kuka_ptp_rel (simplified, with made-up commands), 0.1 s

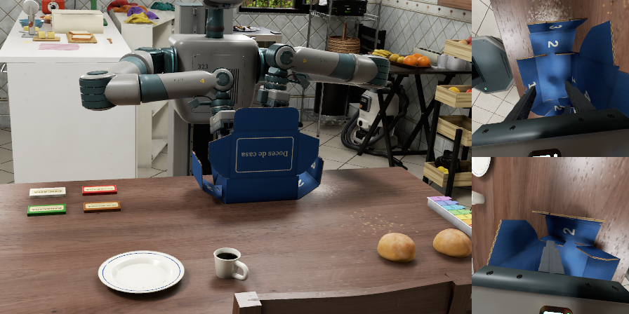R joints 90 31 -84 118 68 -94 -4, 613 -101 78, 41 -1 -91, -91 3 -41, 0. L joints 97 26 -81 110 95 -90 -5, 555 33 135, 10 -15 -98, 99 2 10, 76. Torso joints 515. Base. Camera 2174 -563 672, -90 28 -32, 28 96 5

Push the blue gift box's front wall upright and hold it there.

L: PTP_REL {A1 0.50, A2 0.66, A3 -0.30, A4 2.47, A5 -1.18, A6 -0.13, A7 2.05}
L: GRIP(116.0)
